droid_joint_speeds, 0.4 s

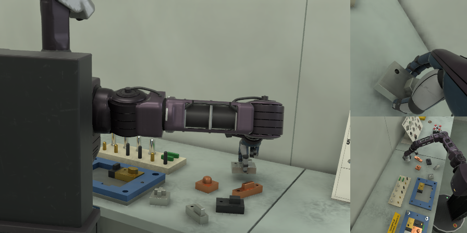R joints 101 88 -116 95 87 -39 3, 459 -451 865, 0 -1 -100, 100 9 0, 44, tips 13 11 105, 20 67 106, 6 68 105, -8 34 48, -18 33 44. Torso joints 604. Base. Camera -949 -392 1371, 96 11 -25, 12 -99 3

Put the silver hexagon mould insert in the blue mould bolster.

[-0.03, 0.00, 0.15, 0.34, 0.62, -0.21, -1.10, 0.64, 0.000, 0.000, 0.000, 0.000, 0.000, 0.000, 0.000, 0.000, 0.000, -0.002, 0.002, -0.002, 0.000, 0.003, -0.001, 0.000, 0.000, 0.000, 0.000]
